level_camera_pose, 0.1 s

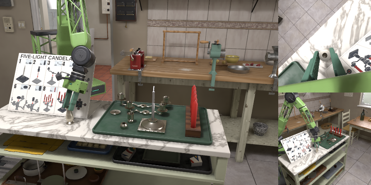R -310 441 989, -28 90 -33, -76 0 65, 31. Base. Camera 511, 0 34 94, 100 -1 0
R422610497472590467424500565031 B500500500

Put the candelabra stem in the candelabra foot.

R423610497472590466424501565022
